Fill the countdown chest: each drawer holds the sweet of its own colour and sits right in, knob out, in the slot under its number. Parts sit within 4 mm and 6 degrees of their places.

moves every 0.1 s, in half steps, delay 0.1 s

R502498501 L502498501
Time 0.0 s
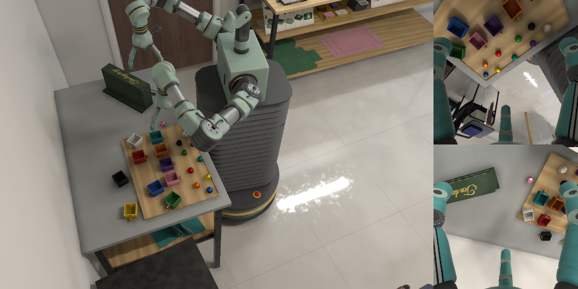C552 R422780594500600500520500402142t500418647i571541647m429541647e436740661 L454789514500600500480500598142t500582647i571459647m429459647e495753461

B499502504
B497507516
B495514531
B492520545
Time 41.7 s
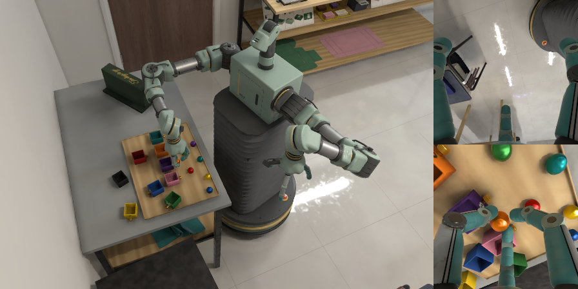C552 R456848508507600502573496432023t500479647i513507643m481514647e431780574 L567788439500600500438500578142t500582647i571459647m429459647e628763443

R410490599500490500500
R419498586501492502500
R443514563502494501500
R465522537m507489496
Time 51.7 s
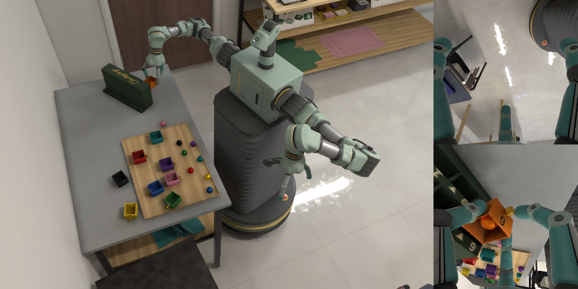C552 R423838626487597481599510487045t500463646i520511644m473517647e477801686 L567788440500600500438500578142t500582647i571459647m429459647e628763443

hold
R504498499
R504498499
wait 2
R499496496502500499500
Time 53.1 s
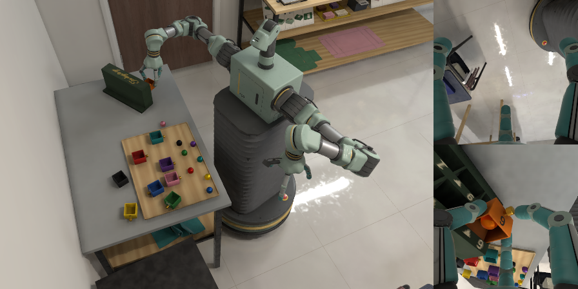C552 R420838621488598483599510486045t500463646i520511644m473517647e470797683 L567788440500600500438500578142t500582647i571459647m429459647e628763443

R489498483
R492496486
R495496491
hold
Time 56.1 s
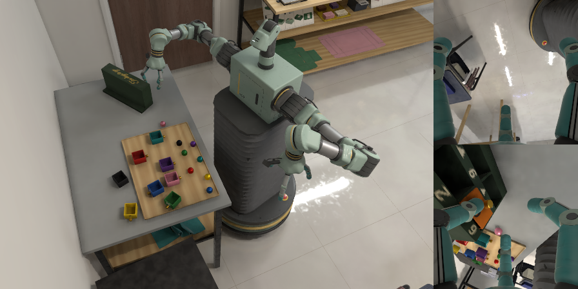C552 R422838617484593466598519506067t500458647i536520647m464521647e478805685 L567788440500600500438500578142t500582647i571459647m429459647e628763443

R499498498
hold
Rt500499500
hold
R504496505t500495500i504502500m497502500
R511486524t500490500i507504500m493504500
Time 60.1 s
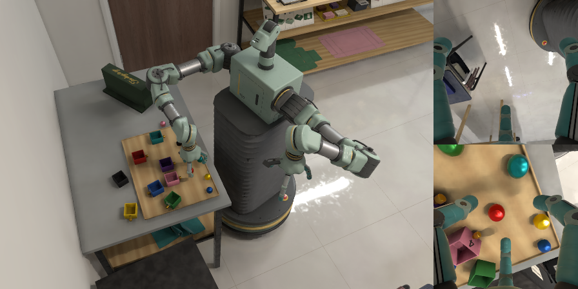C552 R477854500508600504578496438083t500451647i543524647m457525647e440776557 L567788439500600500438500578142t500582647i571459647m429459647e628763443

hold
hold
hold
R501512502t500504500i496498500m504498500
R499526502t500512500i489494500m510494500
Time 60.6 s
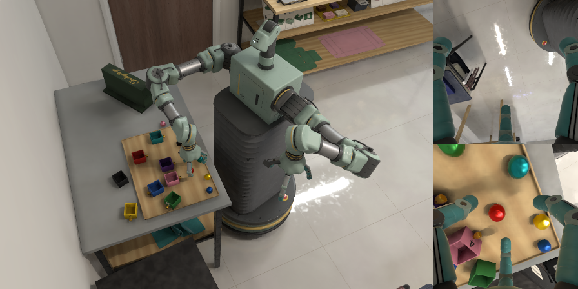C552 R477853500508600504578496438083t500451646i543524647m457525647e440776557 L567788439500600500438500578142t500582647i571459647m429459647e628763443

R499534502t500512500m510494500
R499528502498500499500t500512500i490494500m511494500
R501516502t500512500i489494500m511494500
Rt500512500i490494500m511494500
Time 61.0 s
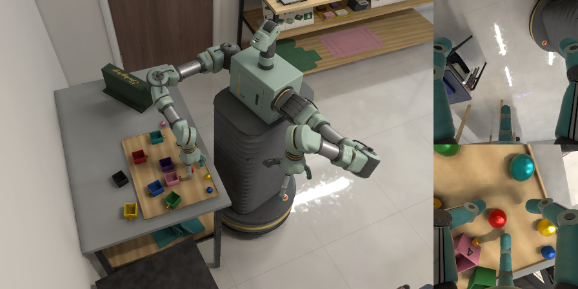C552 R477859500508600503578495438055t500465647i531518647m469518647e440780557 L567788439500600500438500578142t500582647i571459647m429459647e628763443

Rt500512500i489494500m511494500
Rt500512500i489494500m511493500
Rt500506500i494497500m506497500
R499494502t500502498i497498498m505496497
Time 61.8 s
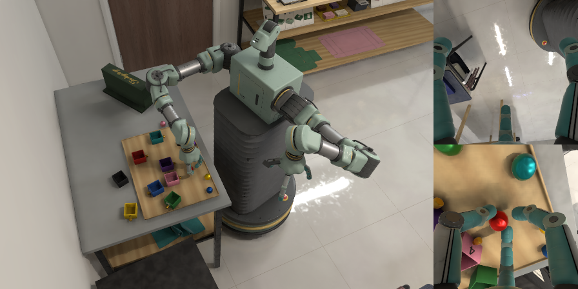C552 R475855500508600503578495438026t500477646i515509644m482513646e438776560 L567788439500600500438500578142t500582647i571459647m429459647e628763443

R383450534
R368462539t500507498m507491497
R362476541
R360484541
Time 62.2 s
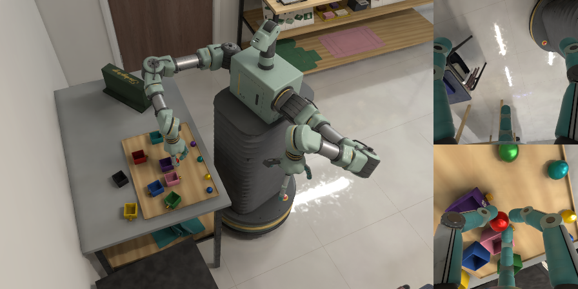C552 R454847506508600503578496437023t500479646i511507643m481514647e433771572 L567788440500600500438500578142t500582647i571459647m429459647e628763443

R362492541501500502500
R362498541m506490496
R371504538499500502500
R387510533
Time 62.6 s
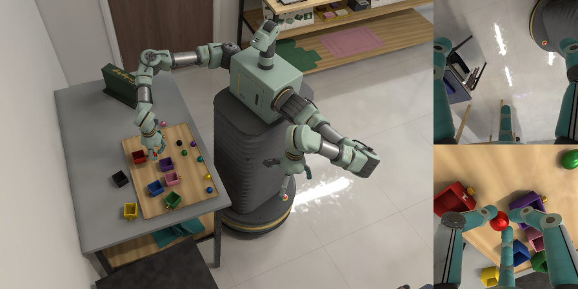C552 R428846512508600503578496437023t500478647i511506643m481513647e430771580 L567788439500600500438500578142t500582647i571459647m429459647e628763443

R422520525499500502500
R455526515
R481522508
hold
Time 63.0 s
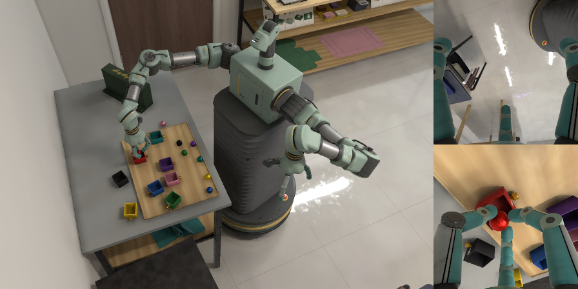C552 R415850516507600502578496437023t500478647i511506643m481513647e430774581 L567788439500600500438500578142t500582647i571459647m429459647e628764443

hold
hold
R501500504t500506498m505493497
R503502503t500502499m501497499
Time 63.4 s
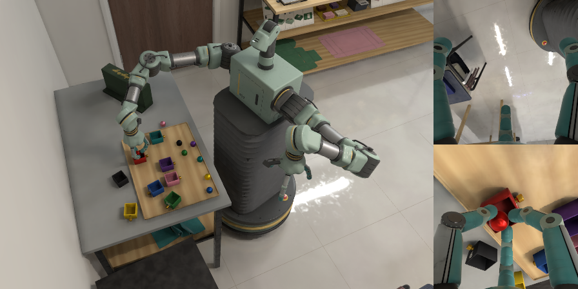C552 R414851516507600502578496438023t500478647i511506643m481513647e430774581 L567788439500600500438500578142t500582647i571459647m429459647e628763443

Rt500499500i501500500m499500500
Rt500498500i502501500m498501500
R501496502t500497500i503502500m498501500
Rt500496500i504503501m497502500
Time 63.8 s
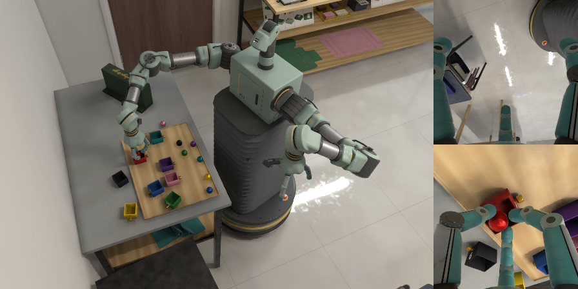C552 R415851516507600502578496437027t500476647i513507643m479515647e430775581 L567788439500600500438500578142t500582647i571459647m429459647e628763443

R501494502t500489499i514508502m491504499
Rt500482500i522512503m484507499
Rt500477500i527515503m479510500
Rt500477500i526515501m478511500
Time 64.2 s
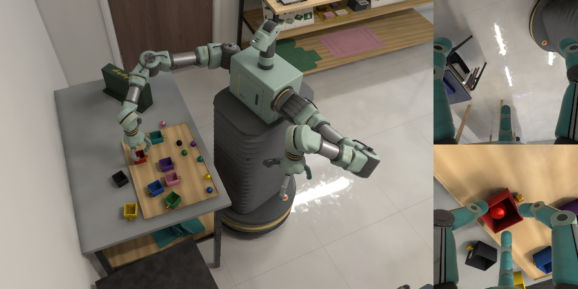C552 R415851516507600502578496437065t500457647i533519646m465521647e430774581 L567788439500600500438500578142t500582647i571459647m429459647e628763443

hold
hold
hold
R511496495496492499500t500497500i503502500m497502500
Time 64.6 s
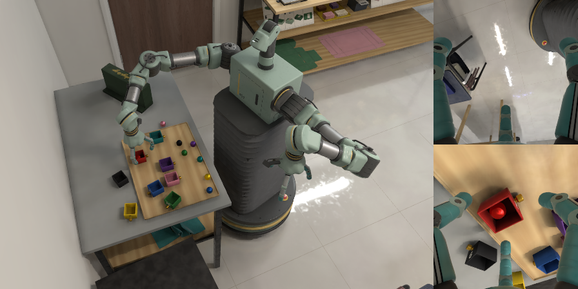C552 R415851516507600502578496437098t500442647i549528646m450529647e430774581 L567788439500600500438500578142t500582647i571459647m429459647e628763443

R521492486493484498500t500496500i504502500m497502500
R531490476488474495500t500497500i503502500
R535488471487470491500
R535488471487470491500
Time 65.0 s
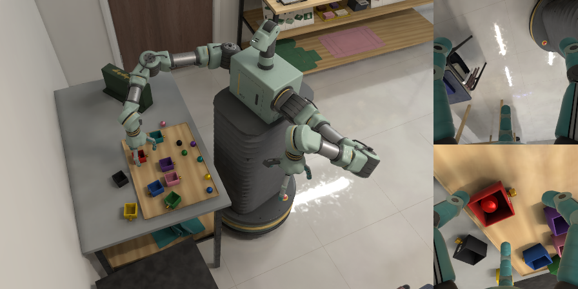C552 R419849512509600498585491449106t500439647i553530646m447530647e430775581 L567788439500600500438500578142t500582647i571459647m429459647e628763443

R531490476490474493500
R519502486493484496500
R509516495
R502522501
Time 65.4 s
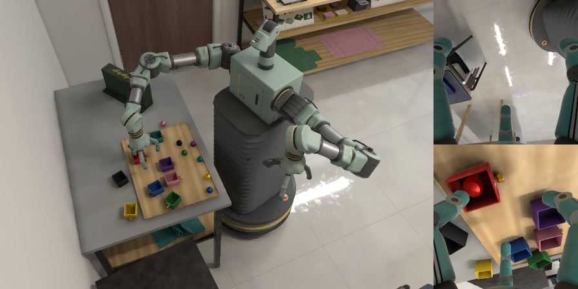C552 R423850508513599494590486460106t500439647i553530646m447530647e430776579 L567788439500600500438500578142t500582647i571459647m429459647e628763443

R501518504
R504510505
R507504504
R510498505
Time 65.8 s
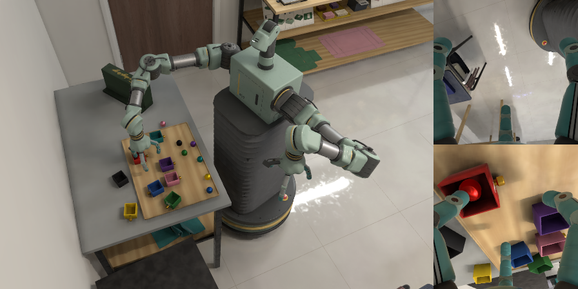C552 R424853508513599494590486460106t500439647i553530646m447530647e430778579 L567788439500600500438500578142t500582647i571459647m429459647e628763443

R510498505
hold
R503496503
R501486502
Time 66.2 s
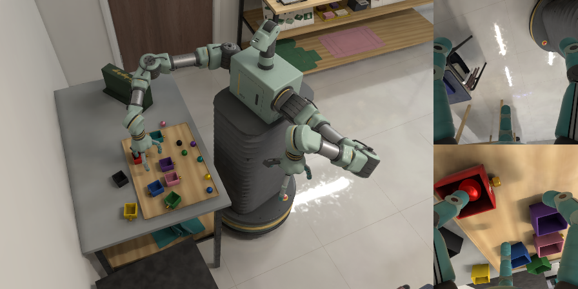C552 R425853509513599494590486460106t500438647i553530646m447530647e430778580 L567788439500600500438500578142t500582647i571459647m429459647e628763443

R501474504
R498472513501508504500
R495478524503516510500
R488492537505526515500
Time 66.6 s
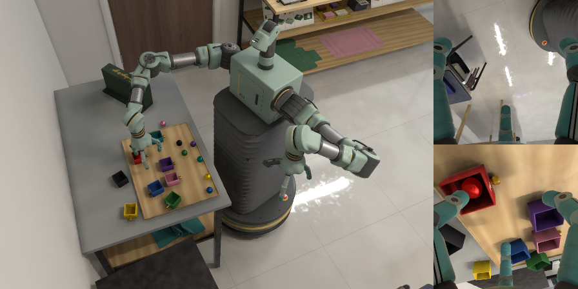C552 R424849510510599494589488456106t500439647i553530646m447530647e429775582 L567788439500600500438500578142t500582647i571459647m429459647e628763443

R485502542506530519500
R485508542508530519500e497486520
R487506535507526517500e500484506
R492502523505518509500e501490502
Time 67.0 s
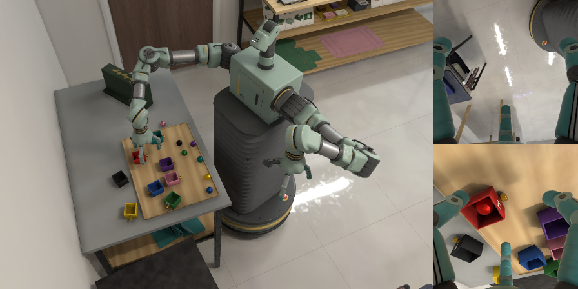C552 R421850517498600498580500440106t500439647i553530646m447530647e428772587 L567788440500600500438500578142t500582647i571459647m429459647e628763443

hold
hold
hold
R501516504496498509500t500507500i496498500m503498500
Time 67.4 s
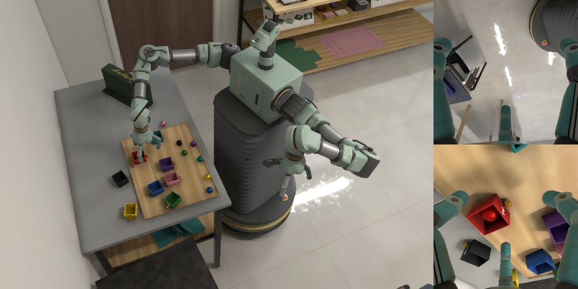C552 R421850518497600499578502437106t500439647i553530646m447530647e428771587 L567788439500600500438500578142t500582647i571459647m429459647e628763443

R503532503495498518500t500515500i489494500m510494500
R503538503494500521500t500513500i489494500
R502530501494500516500t500507500i489494500m510494500
R503518503495500510500t500502500i489494500m510494500
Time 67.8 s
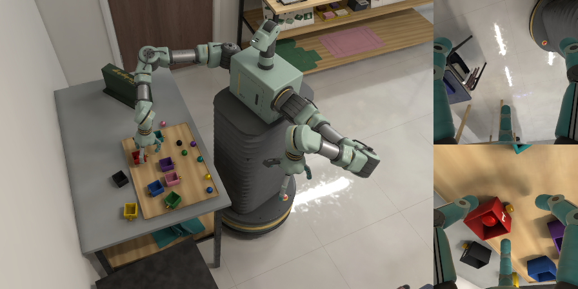C552 R421856518486599495578508437081t500452647i542524646m457525647e428774588 L567788439500600500438500578142t500582647i571459647m429459647e628763443

R503510503t500502500i490494500m510494500
R501502504499500502500t500509500i490494500m511494500
Rt500512500i490494500m511494500
Rt500512500i491495500m510495500
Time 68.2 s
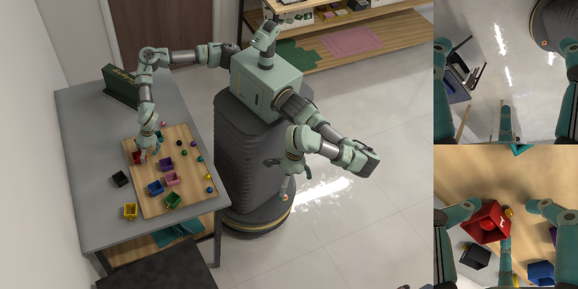C552 R421858518484599494577509437057t500460647i530517646m469518647e428774588 L567788439500600500438500578142t500582647i571459647m429459647e628763443

Rt500512500i496498500m505497500
Rt500502499m502498499
R501498502t500504498i497498498m507493497
Rt500506497i493496497m511490495
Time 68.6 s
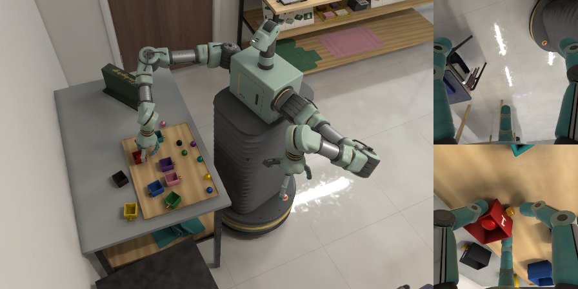C552 R421857518484599494577509437051t500463647i525515646m471519647e428774588 L567788439500600500438500578142t500582647i571459647m429459647e628763443

R501494504m510491496
R500474515498498501500t500508498
R497450532498496501500m507491498
R493430567499492502500
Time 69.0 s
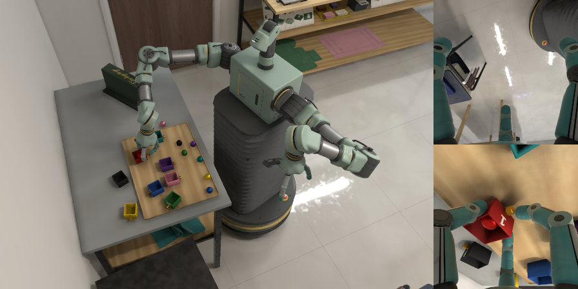C552 R421854520484598494578509438045t500463647i519511644m474519646e428772591 L567788439500600501438500578142t500582647i571459647m429459647e628763443

R489424603501488502500m506490497
R486424629500486500500
R485426640500484500500
R485428640500484500500m505489497
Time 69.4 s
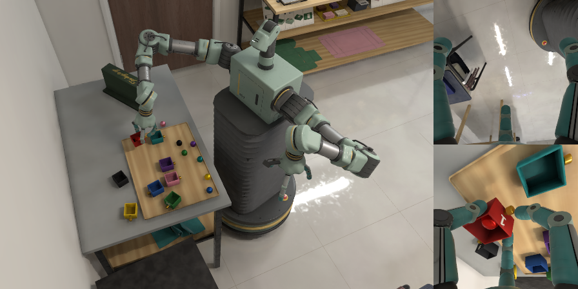C552 R418840541483598492583509445044t500463647i519511644m474519646e428764614 L567788440500600500438500578142t500582647i571459647m429459647e628763443

R487428639500484500500e535474646
R487428639500484500500
R485428640500482500500
R485432642501482502500
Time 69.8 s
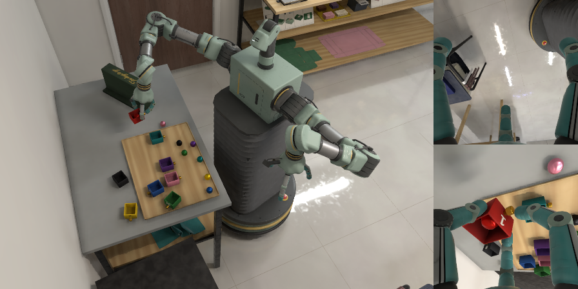C552 R415828566484598489588509454045t500463647i519511644m473518647e436761641 L567788440500600500438500578142t500582647i571459647m429459647e628763443

R483436642501484502500
R485448646501484502500
R483460649500484500500
R482476653500484500500
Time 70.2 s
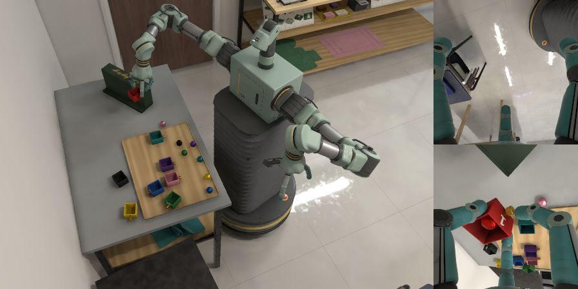C552 R412818592484598486592510463045t500463647i519511644m473518647e448770664 L567788440500600500438500578142t500582647i571459647m429459647e628763443

R481488656500486500500m505489497
R482496658501486502500
R482498658502486501500
R482500658502486501500
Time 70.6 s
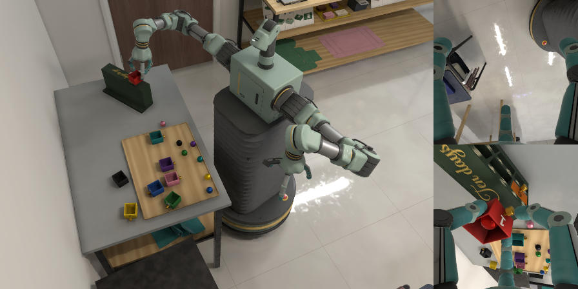C552 R409817619485597484596510472045t500463647i519511644m472518647e460788677 L567788440500600500438500578142t500582647i571459647m429459647e628763443

R482506653502486499500
R486532637500486500500
R488564616500486500500
R492602578502488501500
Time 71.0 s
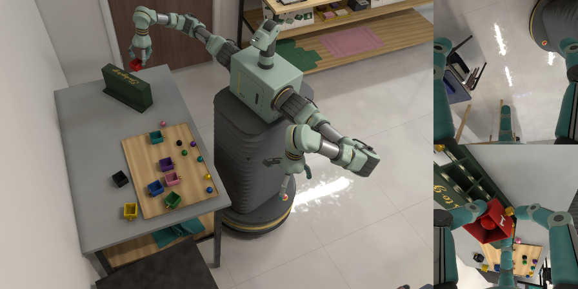C552 R406822644486597481598510481045t500463647i519511644m472517647e470796683 L567788440500600500438500578142t500582647i571459647m429459647e628763443

R495628539502490501500
R492634502e523556500
R486620481501496502500
R477580465501496502500
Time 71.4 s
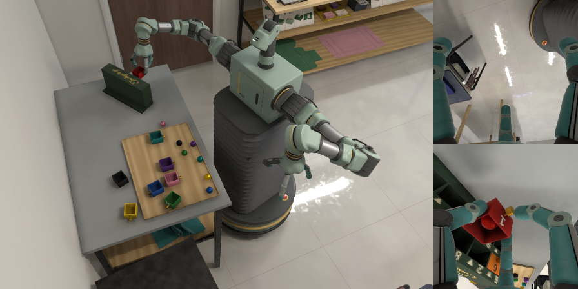C552 R404846647487597482599510486045t500463647i519511644m472517647e475805684 L567788440500600500438500578142t500582647i571459647m429459647e628763443

R474540462e474486489
R481510472
R492500488
hold
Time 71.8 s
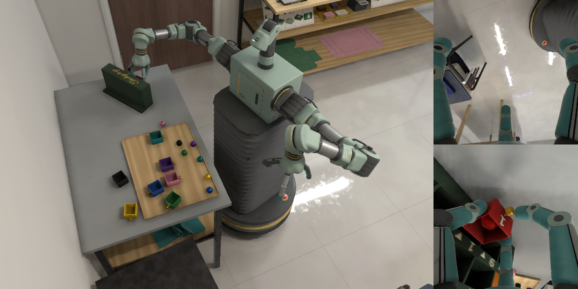C552 R400852642487597482599511487045t500463647i519511644m472517647e471803682 L567788440500600500438500578142t500582647i571459647m429459647e628763443

hold
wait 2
R502496499
R501496498
R503496495
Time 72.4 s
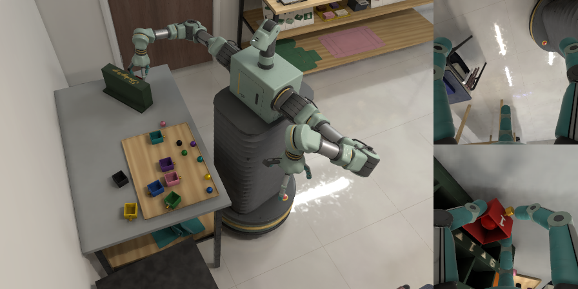C552 R400851642487597482599511487045t500463647i519511644m472517647e471803682 L567788440500600500438500578142t500582647i571459647m429459647e628763443

hold
hold
hold
R499496498502500499500
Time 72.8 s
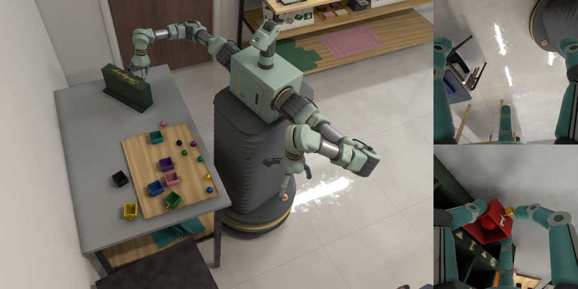C552 R400851641487597482599511487045t500463647i519511644m472517647e471803682 L567788440500600500438500578142t500582647i571459647m429459647e628763443

R499496496504502499500
R496496493e484476496
R495496489
R492496488
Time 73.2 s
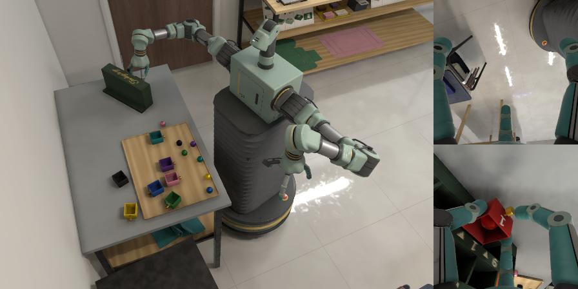C552 R399851640487598484599510487045t500463647i519511644m472517647e469800682 L567788440500600500438500578142t500582647i571459647m429459647e628763443

R492498488
R492498488495500504500e493488498
R494498485492500507500e501492502
R494500487488500508500e508498506
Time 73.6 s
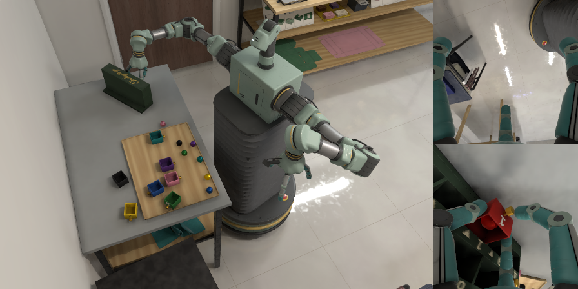C552 R397851638486597481598512486045t500463647i519511644m472517647e468798681 L567788440500600500438500578142t500582647i571459647m429459647e628763443

R494500487486500510500e510508505
R495500489486500510500e512512505
R495498489486500510500e512510505
R495498491488500510500
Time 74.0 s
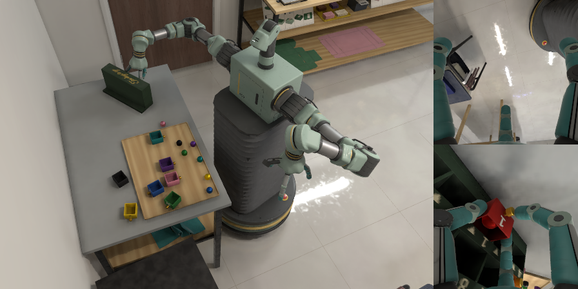C552 R396852635480594474598516485045t500463647i519511644m472517647e470799683 L567788440500600500438500578142t500582647i571459647m429459647e628763443

R495498491490500507500
R496498493
hold
hold
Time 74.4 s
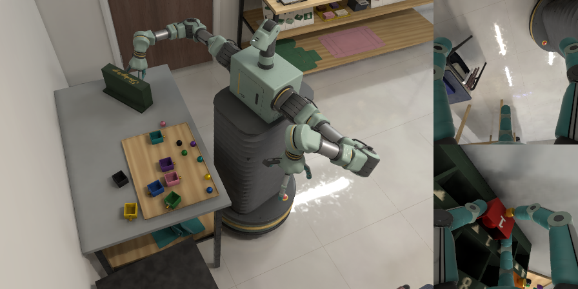C552 R395852634478593470597518485045t500463647i519511644m472517647e471801683 L567788440500600500438500578142t500582647i571459647m429459647e628763443

R502496499
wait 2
R502496501t500504499m503495499
Rt500501500m501500500
Rt500498500i501501500m499501500
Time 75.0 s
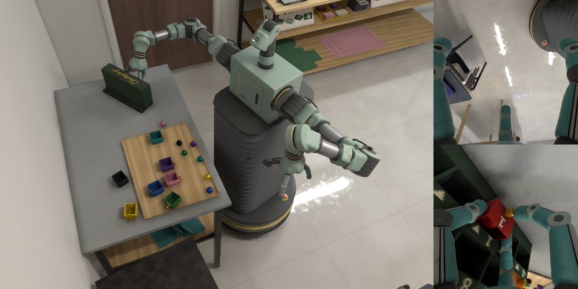C552 R395852634478593470597518485046t500463647i519511644m472518647e471801683 L567788440500600500438500578142t500582647i571459647m429459647e628763443

R505496503t500497500i503502500m498501500
R506496505500498500500t500496500i504502501m496501500
R507498510501494502500t500494500i511506502m493503500
R512498519501488502500t500496500i513507502m494502500
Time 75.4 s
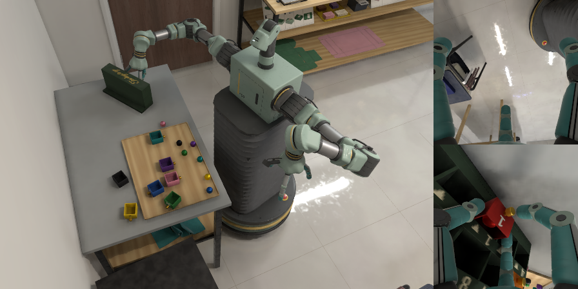C552 R395852634478593469597519486055t500458647i524514645m468520647e471801683 L567788440500600500438500578142t500582647i571459647m429459647e628763443

R517498528500484500500t500500499i512506502
R520496532500484500500t500502500i507504501
R519494530500484500500i504502501m499500500
R525496520500482500500
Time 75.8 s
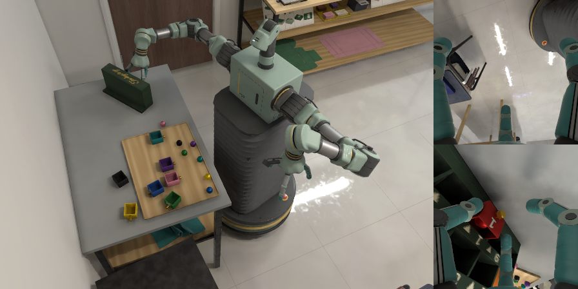C552 R398852639480592467598519495067t500458647i535520646m464521647e475801685 L567788440500600500438500578142t500582647i571459647m429459647e628763443

R528498509502480499500
R527498494502484499500i501501500
R525498484500490500500e507506502
R513496481500494500500e499508498
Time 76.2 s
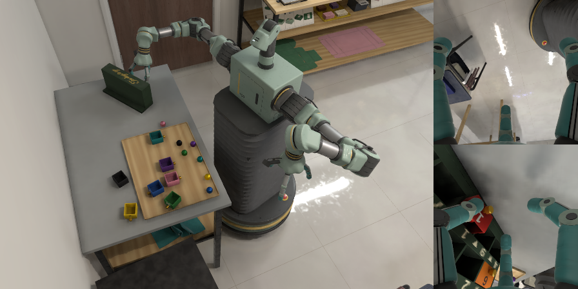C552 R403852639484593466598519505067t500458647i536521647m464521647e477802686 L567788440500600500438500578142t500582647i571459647m429459647e628763443

R503496480
R491496478
R487498477
R486498479
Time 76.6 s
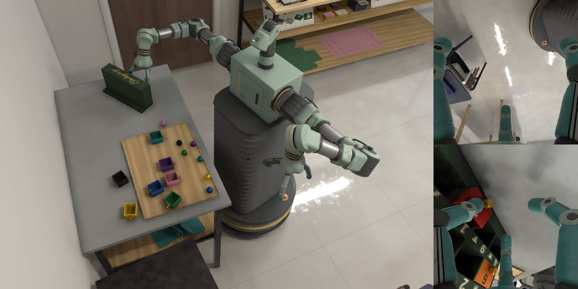C552 R402852635485593466598519507068t500458647i536521647m464521647e475801685 L567788440500600500438500578142t500582647i571459647m429459647e628763443

R489498483
R492496486
R495496489
hold
